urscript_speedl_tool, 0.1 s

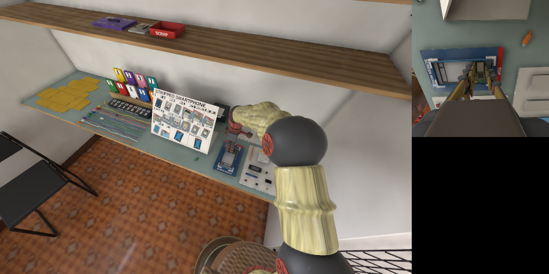R 150 770 511, 0 100 0, 38 0 92, 24. Camera 1609, 0 79 61, 100 0 0

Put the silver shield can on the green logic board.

speedl(in_tool([0.002, 0.000, -0.030, 0.00, 0.00, 0.00]), a=5)
rq_move(208)
